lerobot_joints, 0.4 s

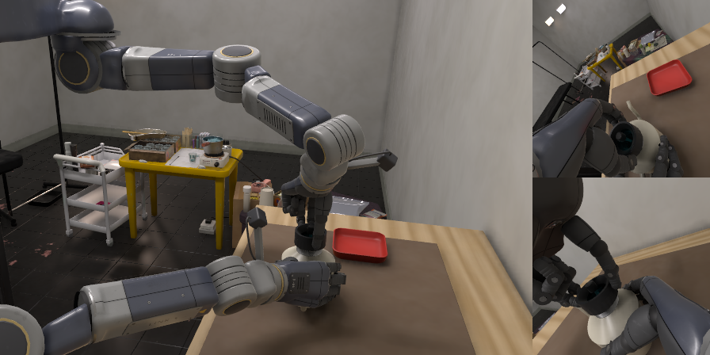R joints 30 42 -84 74 75 -14 39, 554 92 924, -4 91 -42, 100 4 0, 93, tips 15 -7 124, 21 101 125, 4 100 127, -12 98 123, -28 96 107. L joints -3 90 -104 43 84 -114 153, 553 101 993, 0 1 -100, 34 -94 -1, 50, tips 16 -12 124, 24 -77 125, 7 -78 126, -10 -43 56, -22 -42 51. Torso joints 630. Base. Camera 579 -670 1388, -14 92 -36, 99 16 5
{"right_j1.pos": 29.8, "right_j2.pos": 41.8, "right_j3.pos": -83.5, "right_j4.pos": 73.8, "right_j5.pos": 75.2, "right_j6.pos": -14.2, "right_j7.pos": 39.0, "right_grip.pos": 97, "right_thumb_x.pos": 14.7, "right_thumb_y.pos": -7.1, "right_thumb_z.pos": 124.3, "right_index_x.pos": 21.2, "right_index_y.pos": 101.4, "right_index_z.pos": 125.3, "right_middle_x.pos": 4.3, "right_middle_y.pos": 100.0, "right_middle_z.pos": 126.8, "right_ring_x.pos": -12.4, "right_ring_y.pos": 97.9, "right_ring_z.pos": 123.5, "right_little_x.pos": -28.2, "right_little_y.pos": 96.1, "right_little_z.pos": 106.6, "left_j1.pos": -3.4, "left_j2.pos": 89.8, "left_j3.pos": -103.8, "left_j4.pos": 42.7, "left_j5.pos": 83.8, "left_j6.pos": -114.1, "left_j7.pos": 153.1, "left_grip.pos": 52, "left_thumb_x.pos": 15.6, "left_thumb_y.pos": -12.1, "left_thumb_z.pos": 124.5, "left_index_x.pos": 24.1, "left_index_y.pos": -77.0, "left_index_z.pos": 125.2, "left_middle_x.pos": 6.6, "left_middle_y.pos": -77.7, "left_middle_z.pos": 125.6, "left_ring_x.pos": -10.5, "left_ring_y.pos": -42.9, "left_ring_z.pos": 55.8, "left_little_x.pos": -21.8, "left_little_y.pos": -41.6, "left_little_z.pos": 51.1, "t1.pos": 630.3, "forward.pos": 0.0, "left.pos": 0.0, "turn_left.pos": 0.0}

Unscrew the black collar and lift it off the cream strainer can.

{"right_j1.pos": 29.8, "right_j2.pos": 41.9, "right_j3.pos": -83.6, "right_j4.pos": 73.7, "right_j5.pos": 75.4, "right_j6.pos": -14.2, "right_j7.pos": 38.9, "right_grip.pos": 81, "right_thumb_x.pos": 14.8, "right_thumb_y.pos": 35.8, "right_thumb_z.pos": 125.3, "right_index_x.pos": 20.1, "right_index_y.pos": 79.5, "right_index_z.pos": 128.3, "right_middle_x.pos": 4.6, "right_middle_y.pos": 82.0, "right_middle_z.pos": 126.7, "right_ring_x.pos": -12.1, "right_ring_y.pos": 93.9, "right_ring_z.pos": 124.1, "right_little_x.pos": -28.2, "right_little_y.pos": 96.1, "right_little_z.pos": 106.6, "left_j1.pos": -3.4, "left_j2.pos": 89.6, "left_j3.pos": -103.7, "left_j4.pos": 42.7, "left_j5.pos": 83.6, "left_j6.pos": -114.1, "left_j7.pos": 152.9, "left_grip.pos": 37, "left_thumb_x.pos": 17.6, "left_thumb_y.pos": -46.2, "left_thumb_z.pos": 116.5, "left_index_x.pos": 21.9, "left_index_y.pos": -60.0, "left_index_z.pos": 122.2, "left_middle_x.pos": 6.0, "left_middle_y.pos": -59.6, "left_middle_z.pos": 120.6, "left_ring_x.pos": -10.7, "left_ring_y.pos": -43.3, "left_ring_z.pos": 55.6, "left_little_x.pos": -21.4, "left_little_y.pos": -41.5, "left_little_z.pos": 51.2, "t1.pos": 630.2, "forward.pos": -0.1, "left.pos": -0.1, "turn_left.pos": 0.0}
